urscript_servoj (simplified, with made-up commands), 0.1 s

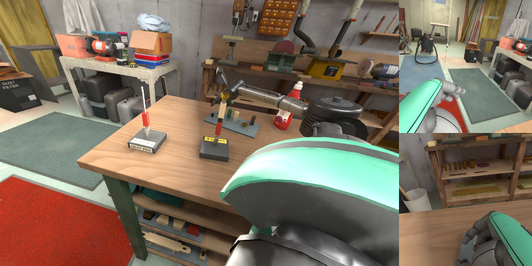R joints 71 96 -70 78 59 -43 101, 491 -740 1010, 64 3 -77, 3 -100 -1, 16, tips 15 26 125, 16 69 126, 6 43 74, -10 40 66, -21 39 59. L joints 86 47 -42 135 55 -91 108, 448 54 1235, 38 -65 -66, -91 -38 -15, 96, tips 15 12 123, 21 -106 124, 4 -106 125, -13 -107 122, -28 -104 102. Torso joints 250. Base. Head -52 30. Camera 109 -72 1321, 47 -68 -56, -78 -62 9
right: servoj([1.2351, 1.6673, -1.2169, 1.3547, 1.0234, -0.7452, 1.7711])
right: rq_move(213)
right: set_thumb([0.015, 0.026, 0.125])
right: set_index([0.016, 0.069, 0.126])
right: set_middle([0.006, 0.043, 0.074])
right: set_ring([-0.010, 0.040, 0.066])
right: set_little([-0.021, 0.039, 0.059])
left: servoj([1.4946, 0.8151, -0.7346, 2.3483, 0.9628, -1.5877, 1.8909])
left: rq_move(0)
left: set_thumb([0.015, 0.012, 0.123])
left: set_index([0.021, -0.106, 0.124])
left: set_middle([0.004, -0.106, 0.125])
left: set_ring([-0.013, -0.107, 0.122])
left: set_little([-0.028, -0.104, 0.102])
set_torso([0.250])
set_base([0.000, 0.000, 0.0000])
set_head([-0.9078, 0.5219])

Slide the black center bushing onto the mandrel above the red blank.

right: servoj([1.1820, 1.6403, -1.2661, 1.3250, 0.9652, -0.6732, 1.8788])
right: set_thumb([0.015, 0.025, 0.125])
right: set_middle([0.006, 0.044, 0.074])
right: set_ring([-0.010, 0.041, 0.065])
right: set_little([-0.021, 0.040, 0.059])
set_base([0.000, 0.000, 0.0001])
set_head([-0.9066, 0.5219])
